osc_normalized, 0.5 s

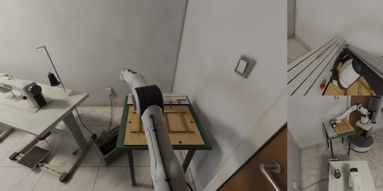R 727 -197 853, 0 0 -100, -22 -98 0, 0, tips 25 52 153, 28 81 156, 9 62 91, -14 58 81, -31 59 74. Base. Head -23 36. Camera 23 122 1473, 74 -32 -59, -39 -92 0

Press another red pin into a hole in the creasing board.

[-0.262, 0.343, 0.059, 0.000, 0.000, 0.000, 1.00, 0.000, 0.000, 0.000, 0.000, 0.000, 0.000, 0.000, 0.000, 0.000, -0.001, 0.009, -0.003, 0.000, 0.000, 0.000, 0.000, 0.000, 0.000, 0.000, 0.000]
